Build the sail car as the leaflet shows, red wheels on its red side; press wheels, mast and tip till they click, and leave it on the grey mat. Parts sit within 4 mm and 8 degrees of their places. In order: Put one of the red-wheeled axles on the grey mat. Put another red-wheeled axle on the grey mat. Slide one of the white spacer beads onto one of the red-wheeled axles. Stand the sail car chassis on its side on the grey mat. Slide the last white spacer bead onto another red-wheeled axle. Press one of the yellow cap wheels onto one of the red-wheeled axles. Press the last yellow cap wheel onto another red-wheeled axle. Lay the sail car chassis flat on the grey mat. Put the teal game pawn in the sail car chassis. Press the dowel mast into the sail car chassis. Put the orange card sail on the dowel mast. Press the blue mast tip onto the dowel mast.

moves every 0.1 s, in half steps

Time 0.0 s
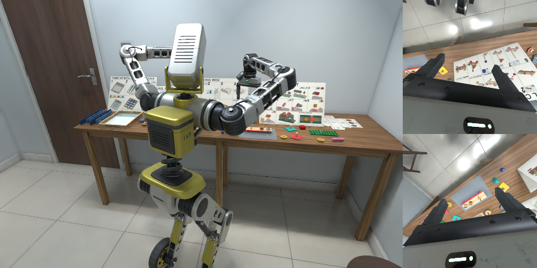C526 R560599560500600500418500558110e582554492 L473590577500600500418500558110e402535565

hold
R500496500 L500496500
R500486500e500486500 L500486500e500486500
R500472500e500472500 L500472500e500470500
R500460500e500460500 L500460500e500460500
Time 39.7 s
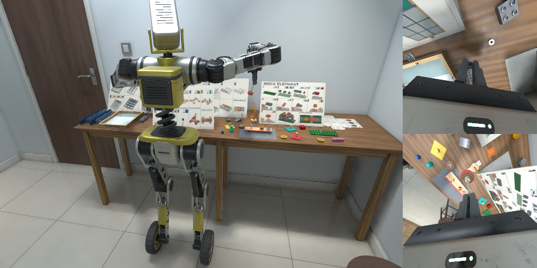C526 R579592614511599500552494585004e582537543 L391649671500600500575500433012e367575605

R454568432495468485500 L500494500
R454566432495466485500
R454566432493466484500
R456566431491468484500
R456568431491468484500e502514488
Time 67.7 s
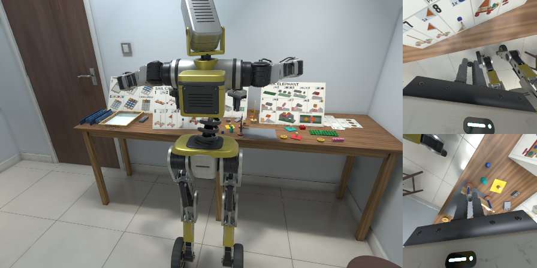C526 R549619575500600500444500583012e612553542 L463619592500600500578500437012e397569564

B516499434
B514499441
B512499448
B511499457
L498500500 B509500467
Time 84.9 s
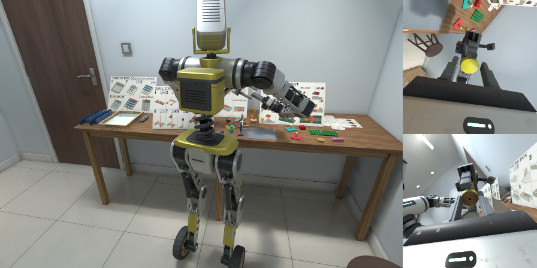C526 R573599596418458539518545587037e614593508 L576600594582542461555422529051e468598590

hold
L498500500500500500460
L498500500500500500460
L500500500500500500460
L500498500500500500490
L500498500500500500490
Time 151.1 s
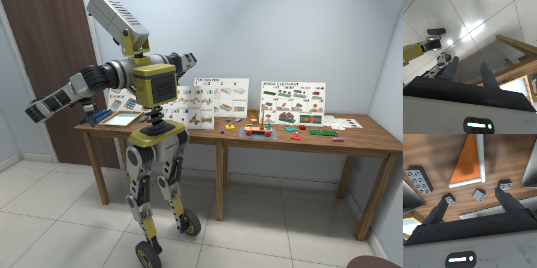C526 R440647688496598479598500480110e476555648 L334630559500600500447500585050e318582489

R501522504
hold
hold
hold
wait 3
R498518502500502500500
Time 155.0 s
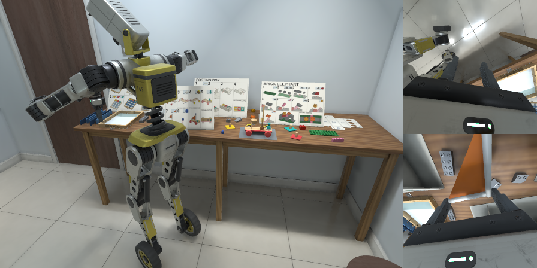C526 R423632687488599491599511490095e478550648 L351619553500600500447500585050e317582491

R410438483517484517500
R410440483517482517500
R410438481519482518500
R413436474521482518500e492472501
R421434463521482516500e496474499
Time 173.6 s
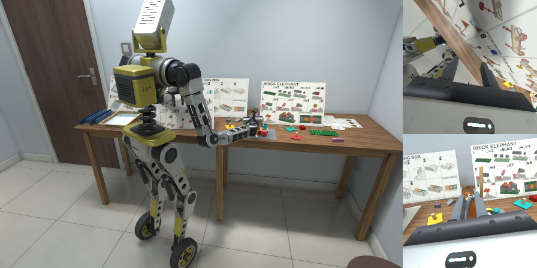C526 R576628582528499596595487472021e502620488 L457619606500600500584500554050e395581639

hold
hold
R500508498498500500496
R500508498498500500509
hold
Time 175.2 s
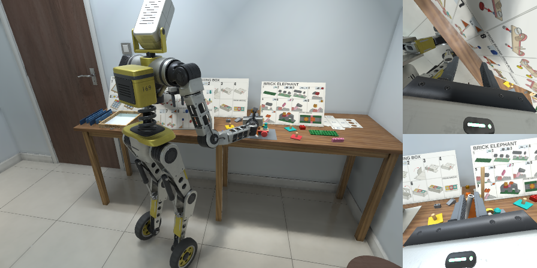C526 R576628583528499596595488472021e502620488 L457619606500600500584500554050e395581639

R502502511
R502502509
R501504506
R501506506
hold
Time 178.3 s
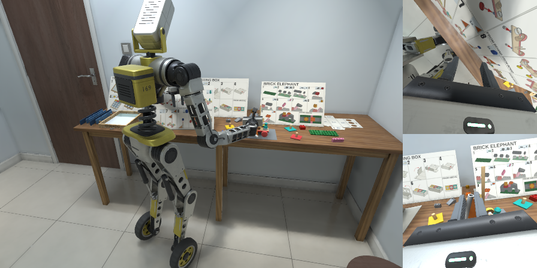C526 R575629582528499596595488472021e502620487 L457619606500600500584500554050e395581639

hold
hold
R503506496502498502500
R505506493507498505500
R506506491509498506500
R506506491509496506500
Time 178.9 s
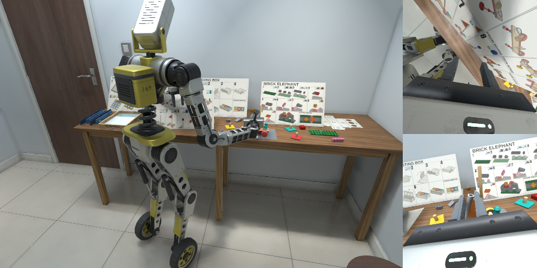C526 R576629581527495596596493473021e501620489 L457619606500600500584500554050e395581639

R505506493509496506500
R503506492507498505500
R501504496
hold
hold
hold
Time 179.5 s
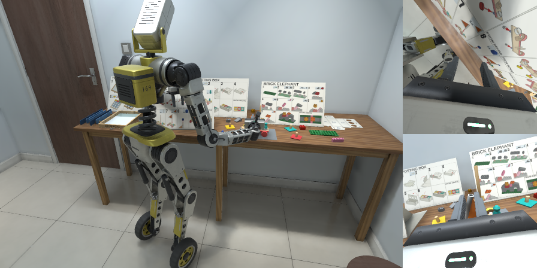C526 R577629579526491596596497474021e502620491 L457619606500600500584500554050e395581639

hold
R500504500500496500500
R500504502500490500500
R502504502500490500500
R502504502500490500500
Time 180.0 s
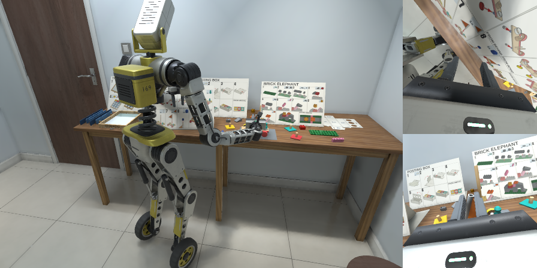C526 R577629580520490597598498479021e504619491 L457619606500600500584500554050e395581639

R500504502500490500500
R500504502498492500500
R500504502498494500500
R500504500498498500510
R500504500500500500506
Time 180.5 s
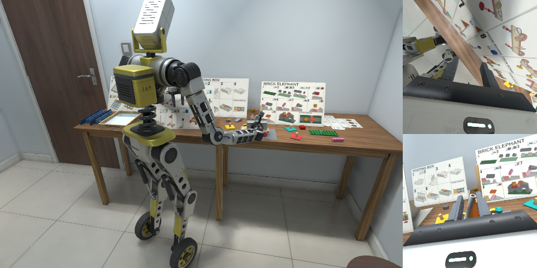C526 R577630580515490598599498484029e508618492 L457619606500600500584500554050e395581639

R500502500500500500500
hold
hold
R498500500
R496500501
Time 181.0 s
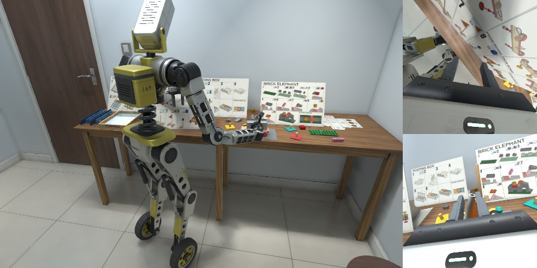C526 R577630580515490598599498484027e507618492 L457619606500600500584500554050e395581639

hold
hold
hold
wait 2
R498504500494496499506
R496506499488490498500
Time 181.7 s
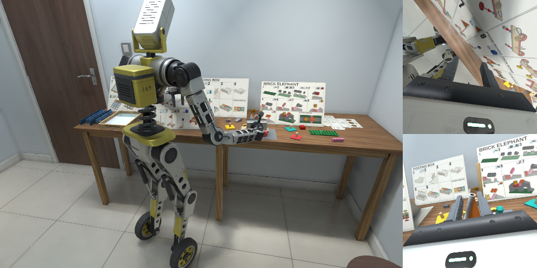C526 R576630580513493599599497487033e508618491 L457619606500600500584500554050e395581639

R496508499486488497500
R496508499486488499500
R496508499486488499500
R496508499488488498500
R496508501486488497500
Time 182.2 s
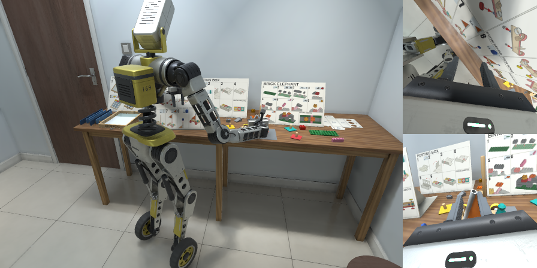C526 R575632580502505600600494499033e514615488 L457619606500600500584500554050e395581639

R498508502486490499500
R498506500486490499500
R496506499486488499500
R496504499486488497500
R496506499486490497500
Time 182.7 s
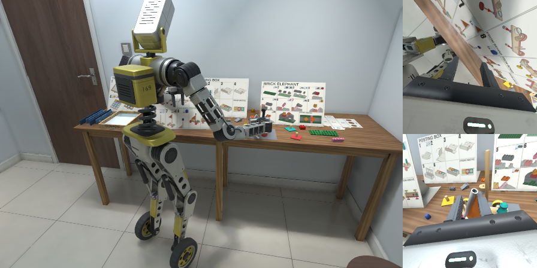C526 R574634580492519598599493510033e520611486 L457619606500600500584500554050e395581639

R498504500488490498500
R498504500488488498500
R496504499486488499500
R496502499486488499500
R496502499486488499500
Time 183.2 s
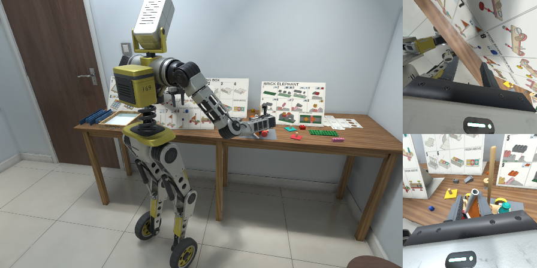C526 R573635580481531593597494521033e526607486 L457619606500600500584500554050e395581639

R498502500486490497500
R498502500488490498500
R498502498490492498500
R498502498
R498500500498498500500
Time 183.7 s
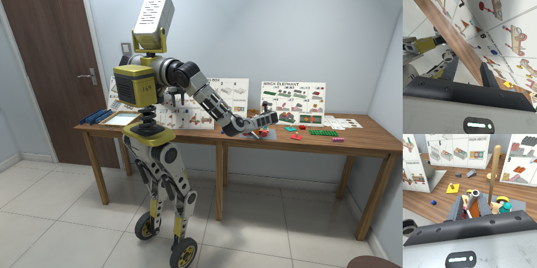C526 R573635580476539589596494528033e530604486 L457619606500600500584500554050e395581639

hold
hold
hold
hold
hold
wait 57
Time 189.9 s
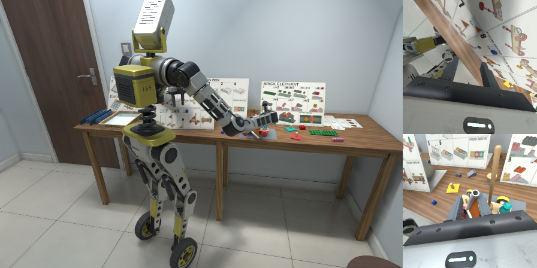C526 R573635580476539589596494529033e530603486 L457619606500600500584500554050e395581639

hold
hold
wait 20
R500500500496496501500
R498500500490492500500
R498500500486490497500
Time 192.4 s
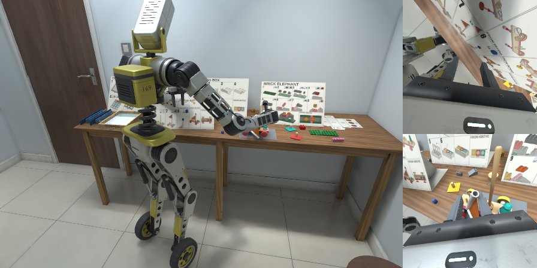C526 R573635580473542587595496532033e532602487 L457619606500600500584500554050e395581639

R498502498486488497497
R498502498486488499496
R500500498486490499500
R500500498486490497500
R500500498486490497500
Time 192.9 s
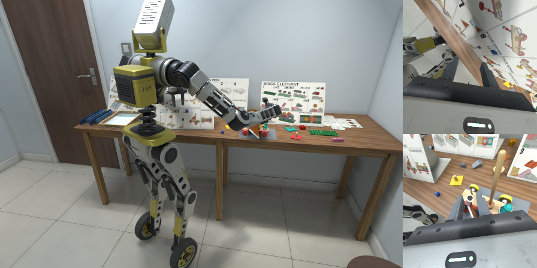C526 R572636579466554577591499542029e537598491 L457619606500600500584500554050e395581639

R500500500488490500500
R502502498488488500497
R500502498486488497500
R500500498486490497497
R500500498486490497500
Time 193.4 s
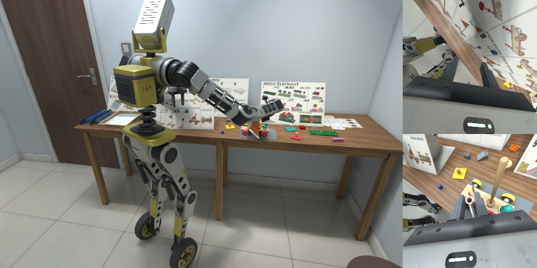C526 R572636579459563566586503551023e540594496 L457619606500600500584500554050e395581639

R500500498486490497500
R500500498486490499500
R498500498486490499500
R498500498488488498500
R498500498488488498500
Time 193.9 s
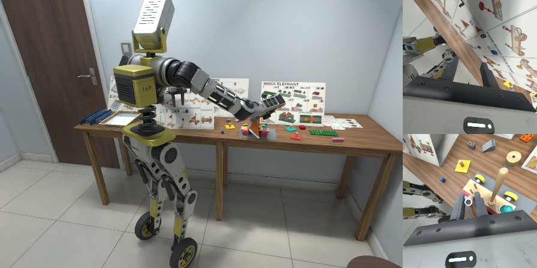C526 R572636578454571553581509558023e543590502 L457619606500600500584500554050e395581639

R500500498488490500500
R500500498490494498500
R500500498494496499500
hold
hold
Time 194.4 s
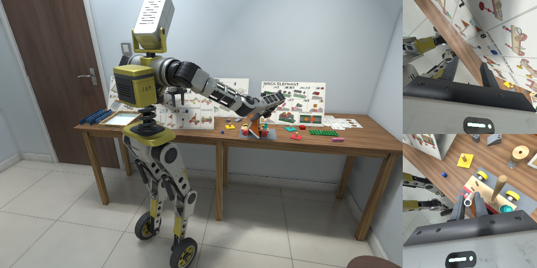C526 R572636578452575545577512562023e545587506 L457619606500600500584500554050e395581639

hold
hold
R500500500500500500497
hold
R500500500500500500497
hold
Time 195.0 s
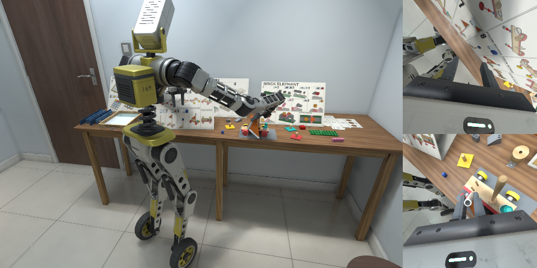C526 R572636578452575545577512562017e545587506 L457619606500600500584500554050e395581639

R500500500500500500497
hold
R500500500500500500497
hold
hold
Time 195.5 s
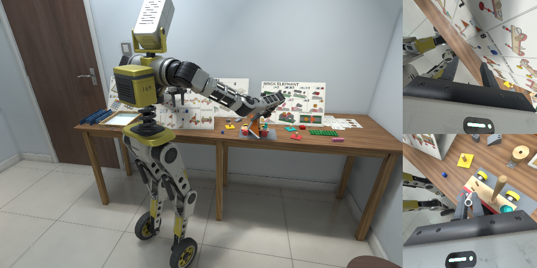C526 R572636578452575545577512562012e545587506 L457619606500600500584500554050e395581639

hold
hold
R500500500500500500496
R500500500500500500509
R500500500500500500490
hold
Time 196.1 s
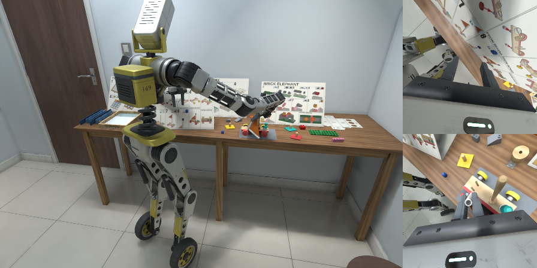C526 R572636578452575545577512562012e545587506 L457619606500600500584500554050e395581639

hold
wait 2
R498492500
R496484499
R494480499
R494480499
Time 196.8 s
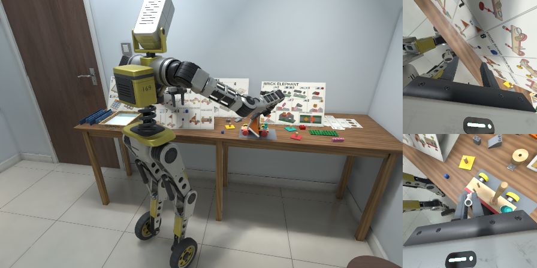C526 R571633578452575545577512562012e545587504 L457619606500600500584500554050e395581639

R496480497
R498484500
R498490500
hold
hold
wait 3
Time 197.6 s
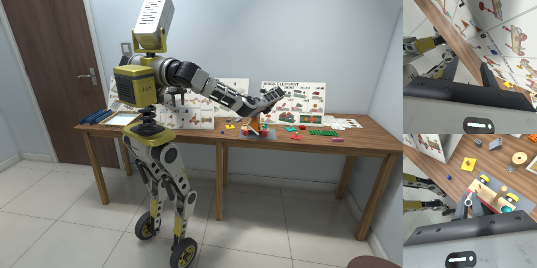C526 R571630577452575545577512562012e545586503 L457619606500600500584500554050e395581639

hold
R500482502500502500500
R500464502498506498500
R499462504493514493500
R497470506488522490500
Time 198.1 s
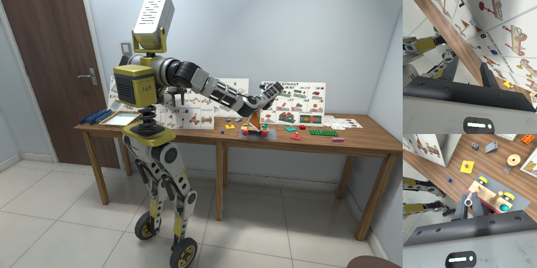C526 R571623578458579546582511556012e546585500 L457619606500600500584500554050e395581639

R497476508484526487500
R497480508484528485500e501498484
R499480508484530485500e500498488
R499478506486530487500
R499476504486530489500
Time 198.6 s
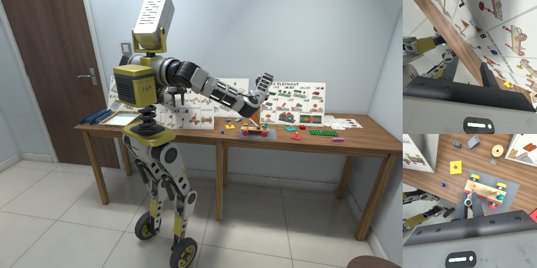C526 R570617580481589542595506530012e547584495 L457619606500600500584500554050e395581639

R501476504488532490500
R503476507489534492500
R503478505491536494500
R503476505492536497500
R506476503494536497500
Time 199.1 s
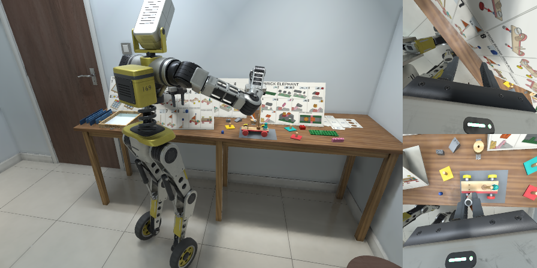C526 R571611581500593536600501497012e548582496 L457619606500600500584500554050e395581639

R506476503496536497500
R506476501498536500500
R506476501498536500500
R508478501500536500500
R508476503500536500500
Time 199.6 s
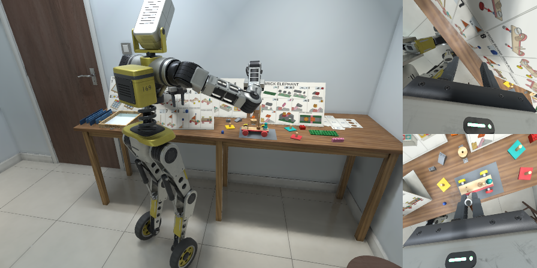C526 R573604581513594533593500463012e549580499 L457619606500600500584500554050e395581639

R508476501500536500500
R508478501500536500500
R508478501500536500500
R508478501500536500500
R508478499500536500500
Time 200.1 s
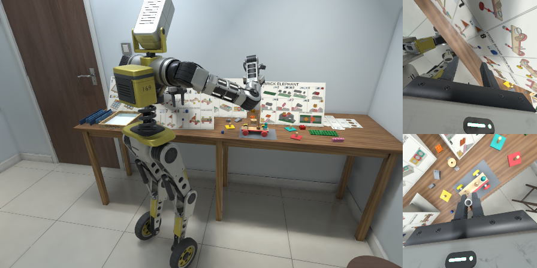C526 R575598582523594526575500434012e549578503 L457619606500600500584500554050e395581639

R508484501500536500500
R508488501500536500500e505484517
R508490501500536500500e508476512
R508492501500536500500e508476512
R509494504500536500500e507476516
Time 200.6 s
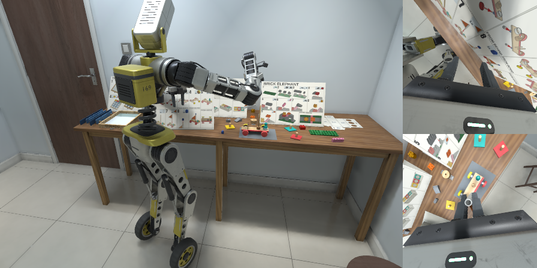C526 R577595582531594517548500412012e550574508 L457619606500600500584500554050e395581639

R509496504500536500500e507474516
R508496503500536500500e505476517
R508498503500536500500e503480517
R508498503500536500500e503478519
R508496503500536500500e503476519
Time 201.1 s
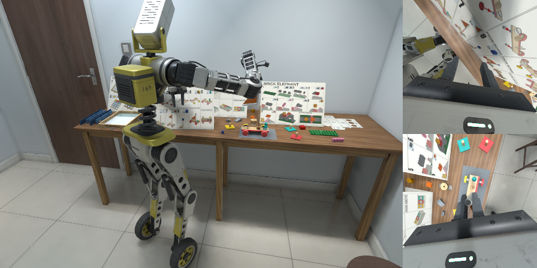C526 R580594583535594505516500401012e552568512 L457619606500600500584500554050e395581639

R506496503500536500500e503474519
R506496501500536500500
R508496501500534500500e500478520
R508498503500532500500e501472518
R506498503500526500500e499478514
